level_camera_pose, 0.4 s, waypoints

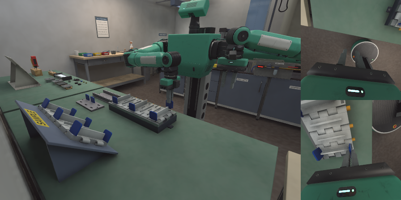R 100 299 727, 0 100 0, 67 0 74, 5. L 356 200 670, 0 100 0, -76 -1 65, 26. Base. Camera 409, 0 38 93, 100 0 0
R525575432500600500567500574005 L589550417500600500424499565026 B500500500

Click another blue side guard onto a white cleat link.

R525575432500600500567500574000
